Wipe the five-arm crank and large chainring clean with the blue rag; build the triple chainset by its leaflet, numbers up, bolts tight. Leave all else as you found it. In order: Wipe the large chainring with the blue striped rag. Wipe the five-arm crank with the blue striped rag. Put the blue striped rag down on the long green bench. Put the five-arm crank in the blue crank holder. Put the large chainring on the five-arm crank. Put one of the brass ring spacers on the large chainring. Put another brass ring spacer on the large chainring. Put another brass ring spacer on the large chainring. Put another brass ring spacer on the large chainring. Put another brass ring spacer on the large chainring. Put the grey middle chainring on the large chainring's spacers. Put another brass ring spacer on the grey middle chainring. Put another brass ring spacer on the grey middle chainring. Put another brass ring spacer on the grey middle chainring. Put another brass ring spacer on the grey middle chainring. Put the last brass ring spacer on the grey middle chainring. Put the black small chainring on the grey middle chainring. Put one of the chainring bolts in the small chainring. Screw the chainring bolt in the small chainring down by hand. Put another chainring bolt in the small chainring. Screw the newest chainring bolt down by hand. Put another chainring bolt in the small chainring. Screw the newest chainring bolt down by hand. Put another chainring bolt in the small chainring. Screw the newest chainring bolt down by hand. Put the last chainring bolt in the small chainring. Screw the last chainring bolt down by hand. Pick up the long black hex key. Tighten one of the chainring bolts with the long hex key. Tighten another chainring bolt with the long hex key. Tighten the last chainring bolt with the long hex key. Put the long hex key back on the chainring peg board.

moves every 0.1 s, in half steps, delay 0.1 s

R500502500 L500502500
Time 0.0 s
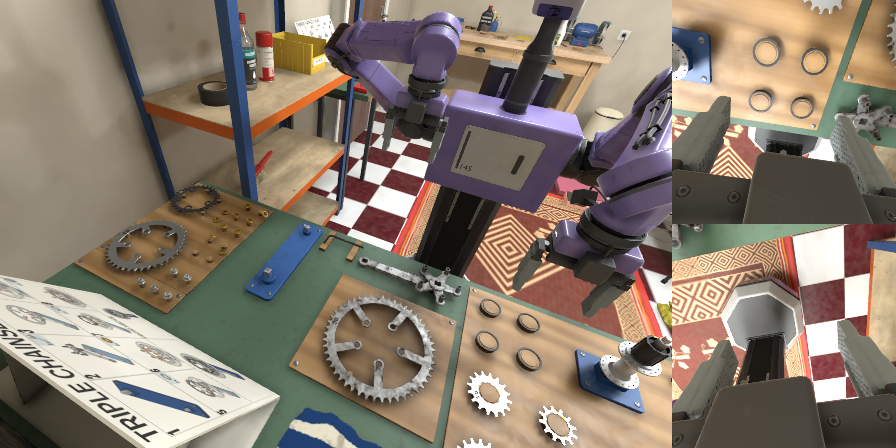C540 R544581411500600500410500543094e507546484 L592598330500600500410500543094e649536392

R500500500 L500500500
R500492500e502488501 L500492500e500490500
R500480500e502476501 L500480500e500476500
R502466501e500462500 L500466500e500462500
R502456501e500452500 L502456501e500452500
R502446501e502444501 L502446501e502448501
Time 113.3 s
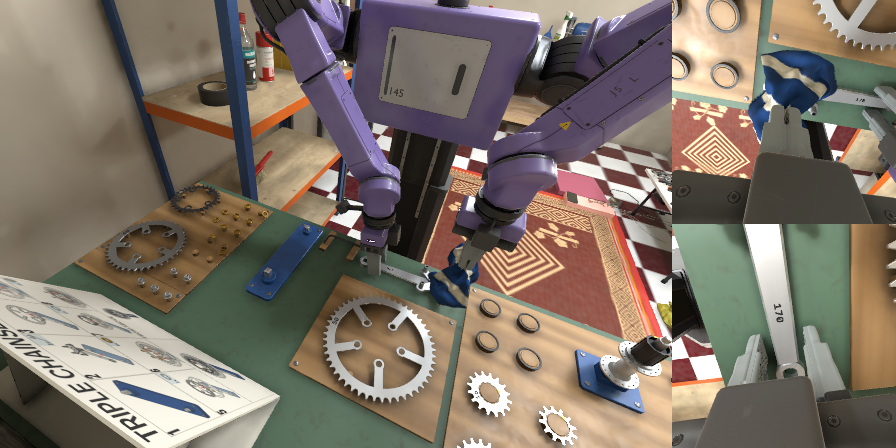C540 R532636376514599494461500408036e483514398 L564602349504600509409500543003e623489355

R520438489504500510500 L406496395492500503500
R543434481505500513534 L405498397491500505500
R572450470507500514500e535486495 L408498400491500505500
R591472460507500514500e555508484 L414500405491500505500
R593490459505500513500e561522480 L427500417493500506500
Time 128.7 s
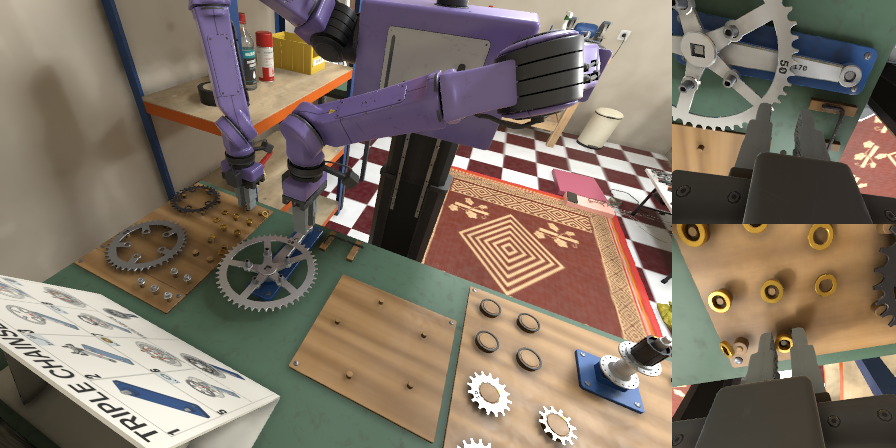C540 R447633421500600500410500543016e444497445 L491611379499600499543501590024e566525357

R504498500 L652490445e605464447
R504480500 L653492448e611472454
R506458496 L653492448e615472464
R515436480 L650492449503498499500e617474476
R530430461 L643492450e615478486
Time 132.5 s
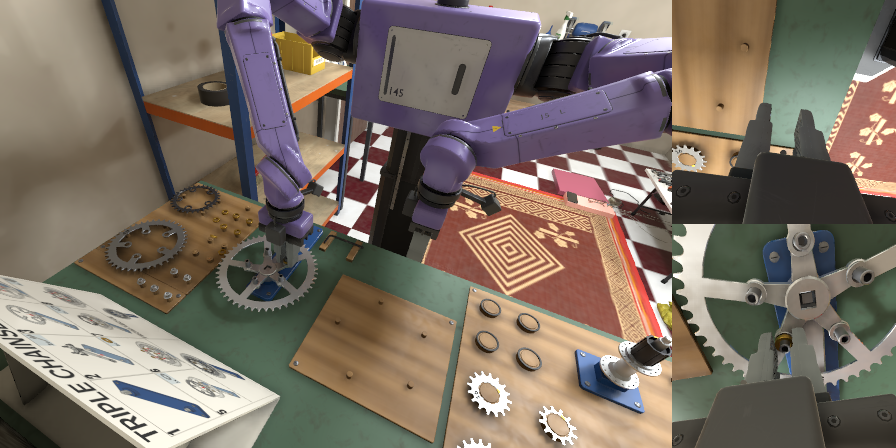C540 R481625367500600500410500543016e464503412 L545607360500600500543500590024e621513342

R503502499
hold
R500498500
R496482505
R489464515
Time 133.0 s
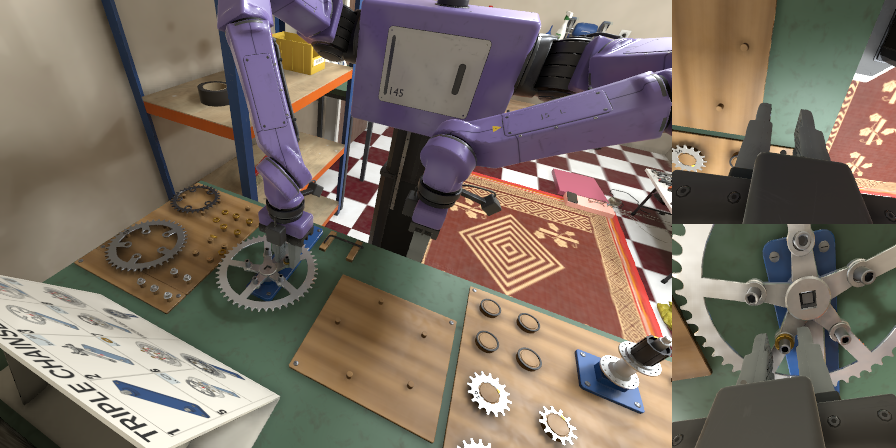C540 R481625367500600500410500543025e464503412 L545607360500600500543500590024e621513342

R470464539e458468558
R449476568499500502504e447468573
R430492592e437474586
R423498604
R420500612
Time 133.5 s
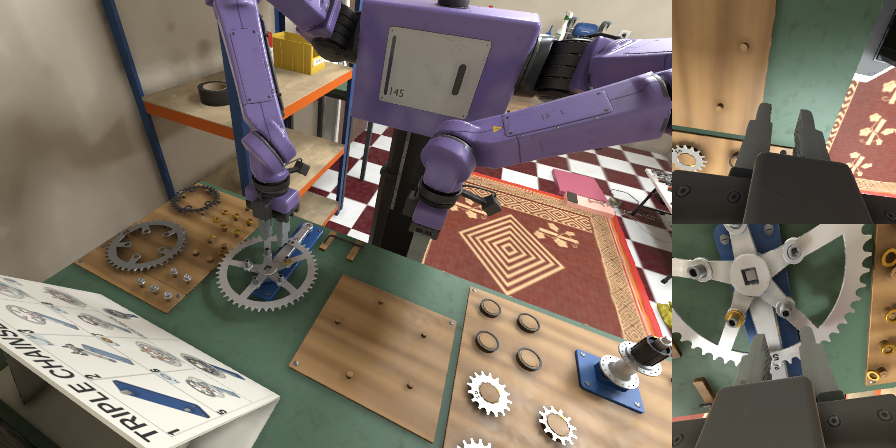C540 R471619379500600499410500543029e459496422 L545607360500600500543500591024e621513342

R420502612
R423508609e441498603 L503502497
R430520598e445510594
R450542572
R471558542
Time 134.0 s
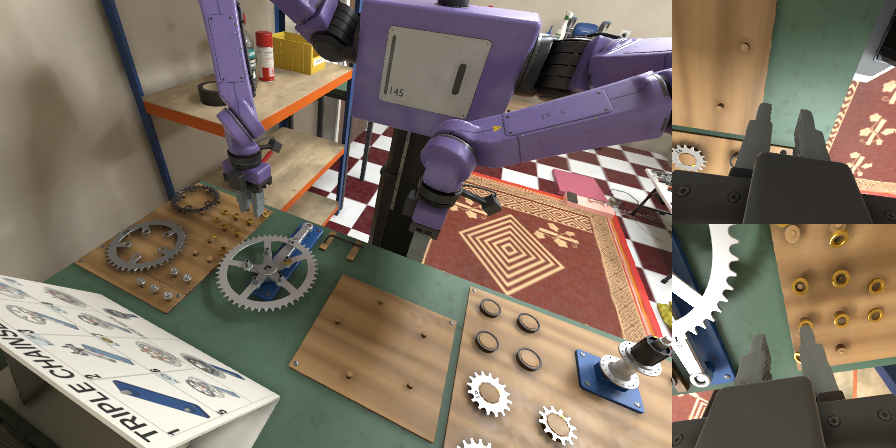C540 R454621402500600499410500543029e449492440 L545607360499600500543500591024e621513342

R491548516
R499526502
R501508498
hold
hold
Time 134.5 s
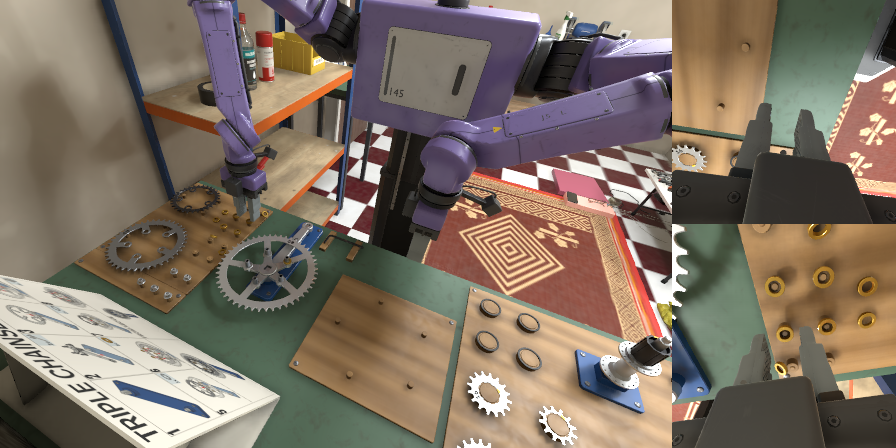C540 R452628406500600500410500543029e447496438 L545607360500600500543500591024e621513342

hold
hold
hold
R505500498
hold
